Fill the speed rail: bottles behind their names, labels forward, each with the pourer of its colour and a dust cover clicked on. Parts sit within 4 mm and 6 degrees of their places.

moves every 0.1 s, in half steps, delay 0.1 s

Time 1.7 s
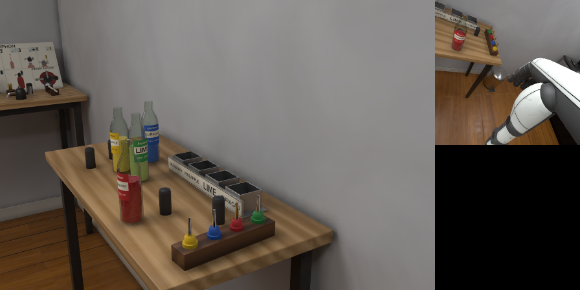C517 R376560432500600500600500495136t521485675i530648677m506649678r482650673l460647646e287481515

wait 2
Ri501500500m501500500r500485502l500497502
Ri503500500m502500500r501441491l502469509
Rm503500500r502416458l509424494
Ri503501500r503429424l511413454
Rr501467433l506445432
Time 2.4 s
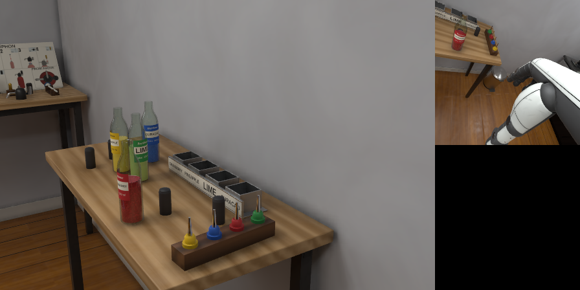C517 R376560432500600500600500495136t521485675i532648677m508649678r483590662l464610655e287481515

Rr501494464l502484451
Rl499502479
Rr501500498l501501495
Rl501501496 B502498504
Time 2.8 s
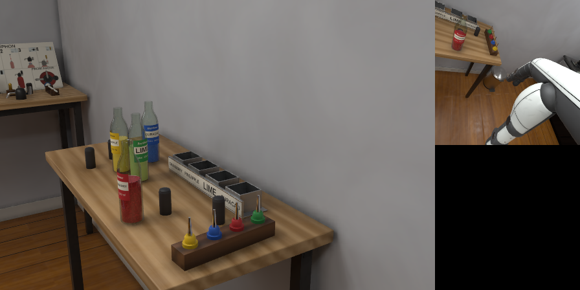C517 R376560432500600500600500495136t521484675i534648677m509649678r485557595l469555588e287481515

B506492513
Rl501500498 B513484526
B519476538
R503502497 B525468549
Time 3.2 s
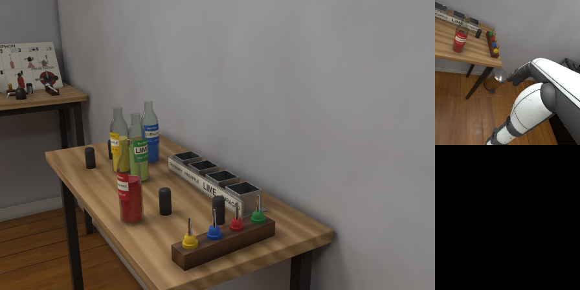C517 R381560434501600500600499499136t521484675i534648677m509649678r486557594l470555585e289481512

B530463558
B533460565
B537457572
B539456575
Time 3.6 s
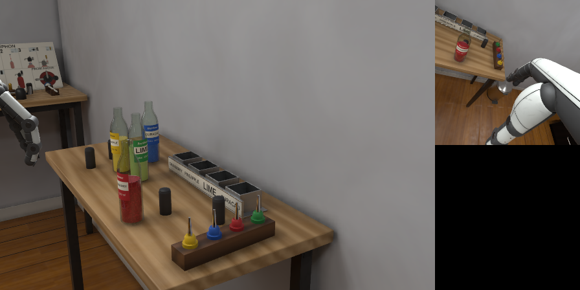C517 R409560438501600500598499519136t521484675i534648677m509649678r486557594l470555585e306481495

B539455575
B537456572
B535458570
B531463562
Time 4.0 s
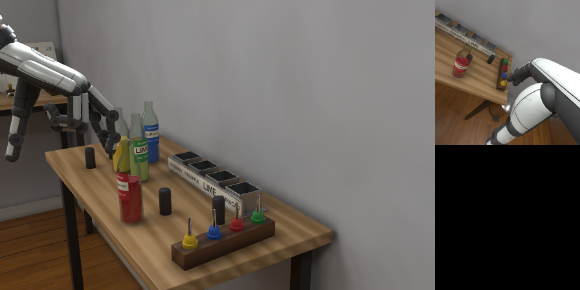C517 R439560450500600500591500541136t521484675i534648677m509649678r486557594l470555585e325481483

B527468554
B522473545
B516480532
B509488520
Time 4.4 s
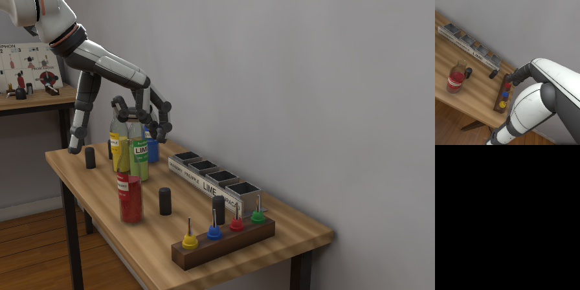C517 R458561462500600500584500554136t521484675i534648677m509649678r486557594l470555585e338481478

hold
hold
hold
hold
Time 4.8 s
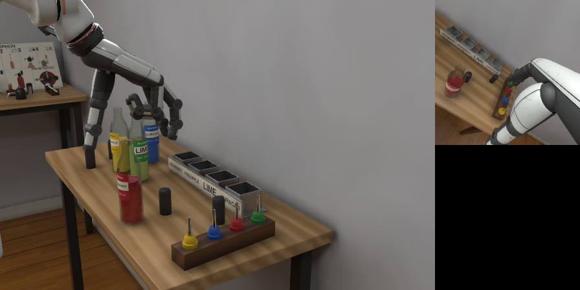C517 R459560465500600500583500556136t521484675i534648677m509649678r486557594l470555585e339481477

hold
R496490513500494500500t500503501i500496501m500497500
R491482528500486500500t500508502i500491501m500491500
R485488551500476500500t500511501i500489500m500488500
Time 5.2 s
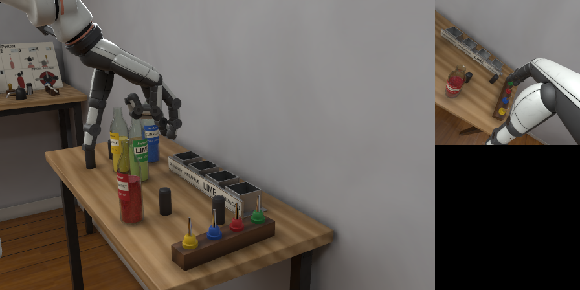C517 R459559467500600500581500559136t521486676i534644679m509647678r486557594l470555585e339481477

R483502568500470500500t500512501i500493499m500488500
R480508582500462500500t500510500i500492499m500488500
R477510588501456501500t500510500i500489500m500488500
R477512585501456501500t500510500i500488500m500488500
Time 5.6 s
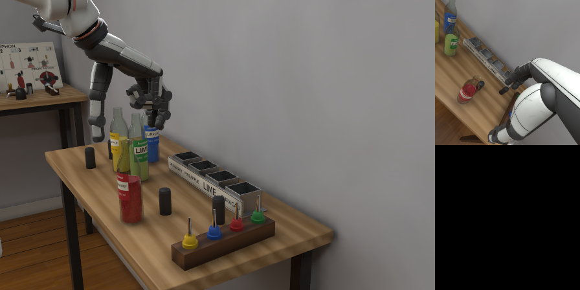C517 R455559482501600499563500577110t522500677i534632678m509632678r486557594l470555585e338481477

R480510576501460501500t500510500i500489500m500490500
R483512568503466503500t500509500i500496500m500495500
R485516554504474501500t500502500i500497500m500497500
R490526535503480500500t500502500
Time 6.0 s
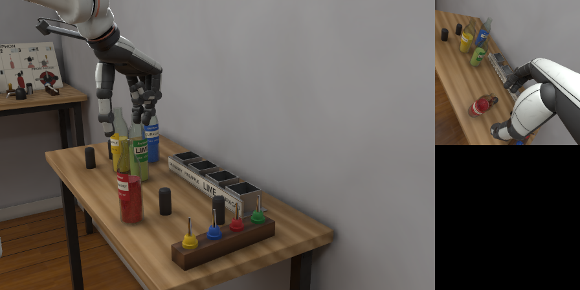C517 R451562498500600499539501592087t522512677i534620678m509621678r486557594l470555585e341480476

R494530517503488500500i500498500m500498500r500500499
R497520506501494501500t500513499i499493500m500493499r500501497l500501497
R499506501t500502500i500499500m501500500r500501500l500501500
Ri500501500m500501500r500500501l500500501
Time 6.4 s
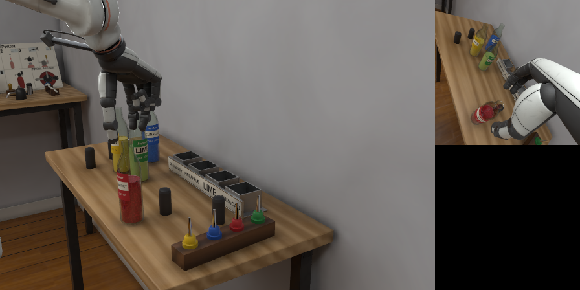C517 R450567502500600499531501595082t522515677i533618678m509618678r486557593l470555584e343480476

hold
Rm500501500
Ri500501500
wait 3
R497510500t500504500i500495500m500495500
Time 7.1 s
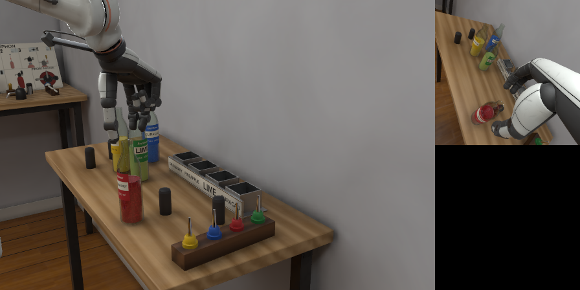C517 R450567502500600500531500595083t521515677i533619678m509619678r486557594l470555585e344480476

R496524501
R496540501i500495500m500495500
R497552500t500503500i500495500m500495500
R497558500t500504500i500495500m500495500
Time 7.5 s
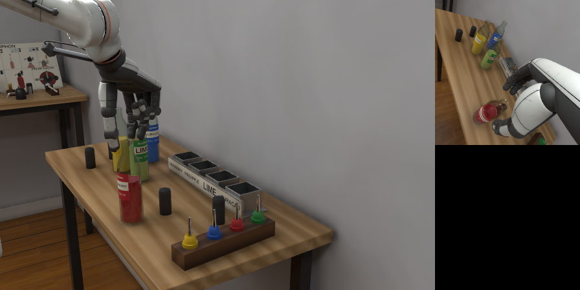C517 R449575502500600500531501595073t522518677i533613678m509613678r486557594l470555585e345480476

R497558500i500495500m500495500
R499552499t500504500i500495500m500495500
R499542499t500504500i500495500m500495500
R497530500t500504500i500495500m500495500
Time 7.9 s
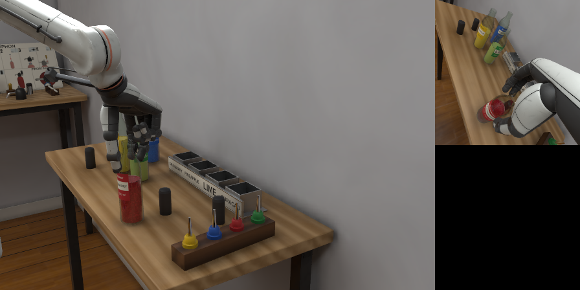C517 R449587502499600500531501595062t522523677i533606678m509606678r486557594l470555585e350481475

R500520500t500505500i500495500m500495500
R499512499t499505500i500495500m500501500
R499508499t499505500i500494500m500501500
Rt500506500i500499500m500502500
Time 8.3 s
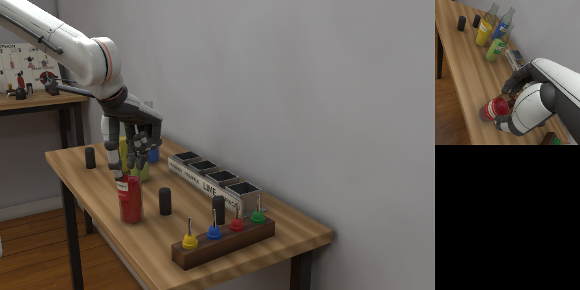C517 R449590502500600500531500595053t521529677i534601678m509605678r486557594l470555585e351481475

Rt500506500
Rt501507498i500495499m500497499r500500499l501500499
Rt501518495i499486497m500490497r500500496l501501497
Rt503530491i498479495m499484495l501501496
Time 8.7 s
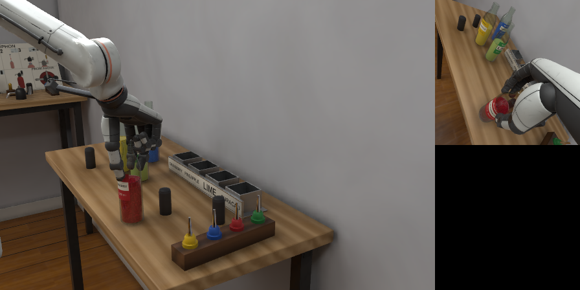C517 R449591502500600500531500595049t521532677i534602678m509604678r486557594l470555585e351481475

Rt503533491i497479495m499484496r500500496l501501496
Rt504533491m499485496r500500496l501501496
Rt504534491r500500496
Rr500501496l500501497
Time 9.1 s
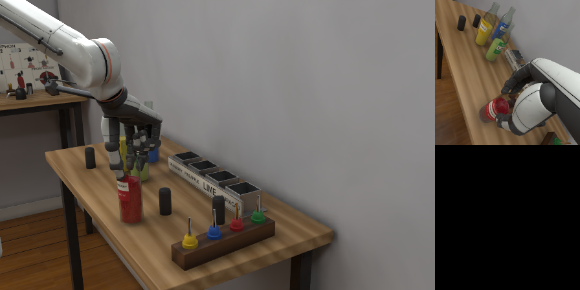C517 R449591502500600500531500595046t521533676i534600678m508601677r486557588l470557579e351481475

Rt504534490r500501496l500500497
R500488500
R500470500r500501496l500501497
R501448504
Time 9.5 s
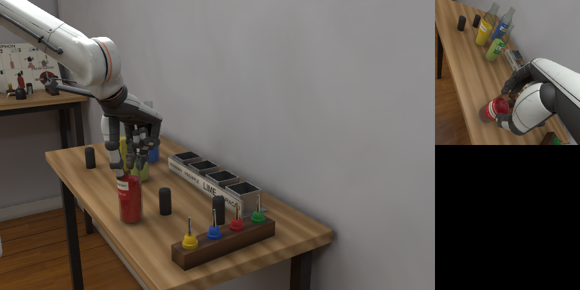C517 R449589502500600500531500595046t521533676i534600678m508602677r486558584l470557576e351481475

R501426510
R508418526r499502498l500501498
R517416548500502500500
R525434571
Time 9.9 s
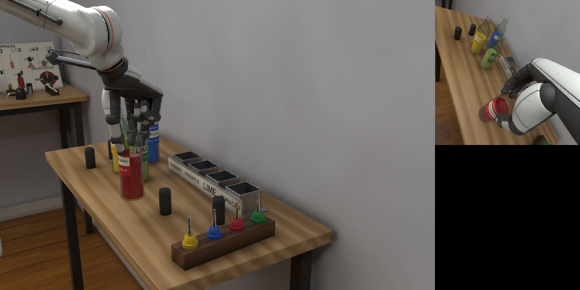C517 R451572508500600499532500595046t521533676i534600678m508602677r486560580l469559573e346480476

R532458586r500502499
R536478596503502500500
R536492602
R535500601
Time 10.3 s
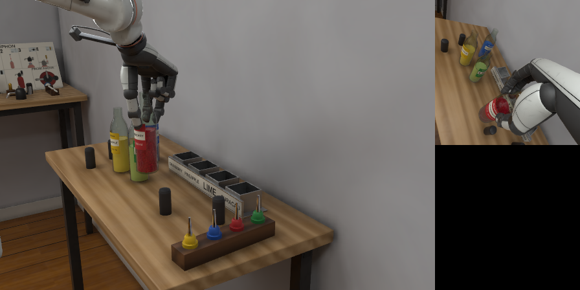C517 R458566529499600499533501594046t521533676i534600678m508602677r486561580l469559572e354481478

R535500598503502497500
R536500602
R535500601503502497500
R536500599
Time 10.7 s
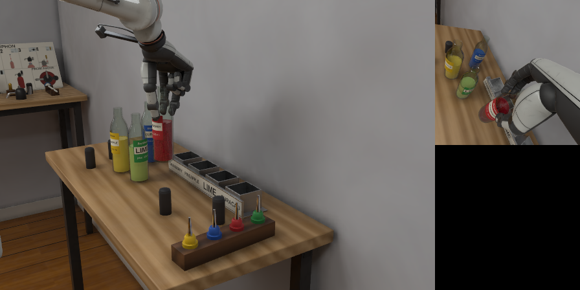C517 R466567551498600499534502594046t521533676i534600678m508602677r486561580l469559572e365484484

R536500599504502496500
R533500594
R531500582503502497500
R526500569
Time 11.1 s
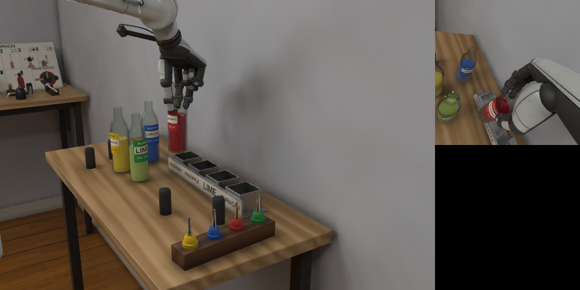C517 R472568570499600499535501594046t521533676i534600678m508602677r486561580l469559572e374487490

R522506560
R517514543
R508524523
R503520506503502497500
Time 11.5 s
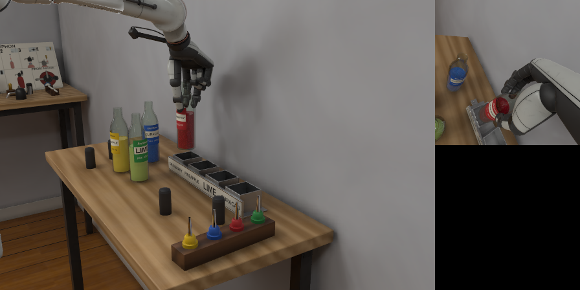C517 R477572583499600499535501594046t521533676i534600678m508602677r486561580l469559572e382493498

R500508497
hold
hold
hold
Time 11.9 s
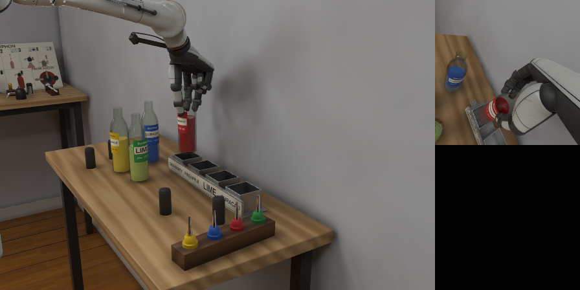C517 R477573583500600500536500593046t521533676i534600678m508602677r486561580l469559572e382492498

hold
hold
hold
hold
